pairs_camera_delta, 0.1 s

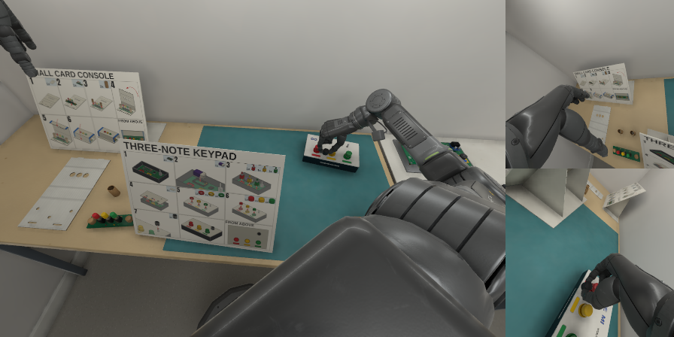R 260 -64 751, 0 60 80, -99 -13 10, 6, tips 15 32 124, 16 61 125, 6 45 63, -10 42 56, -22 41 51. L -400 -201 376, -1 61 80, 57 65 -49, 96, tips 15 12 123, 21 -106 124, 4 -106 125, -13 -107 122, -28 -104 102. Base. Head -35 52. Camera 644, 0 -61 -79

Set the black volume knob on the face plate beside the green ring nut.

R: position x=+47 y=-29 z=+7 rotation rx=+0.0 ry=+0.3 rz=-0.2 grip=-6 thumb thumb_x=+1 thumb_y=+13 thumb_z=-4 index index_x=+2 index_y=-12 index_z=-4 middle middle_x=+0 middle_y=+0 middle_z=+0 ring ring_x=+0 ring_y=+1 ring_z=-1 little little_x=+0 little_y=+1 little_z=+0 | L: position x=+0 y=+0 z=+0 rotation rx=+0.1 ry=+0.0 rz=+0.0 | base forward=+0 left=+0 turn_left=+0.0
